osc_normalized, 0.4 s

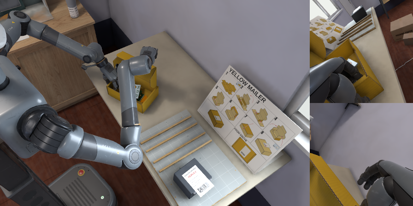R 619 -72 1125, 29 18 -94, 78 52 34, 47, tips 16 15 124, 26 78 125, 6 78 124, -15 78 121. L 512 98 891, 1 0 -100, -20 98 -1, 19, tips 17 -28 123, 25 -63 124, 6 -62 124, -14 -63 121. Base. Camera 21 -731 2019, 41 42 -81, 71 -70 0

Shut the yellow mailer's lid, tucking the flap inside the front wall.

[0.208, -0.081, -0.025, -0.003, -0.001, 0.416, 0.02, 0.000, 0.000, 0.000, 0.000, 0.000, 0.000, 0.000, 0.000, 0.000, 0.000, 0.000, 0.000, -0.111, 0.100, 0.440, 0.000, -0.002, 0.122, 0.02, 0.000, 0.035, 0.006, 0.004, -0.035, 0.006, 0.000, -0.060, 0.001, -0.007, -0.053, 0.000, 0.000, 0.000, 0.000]
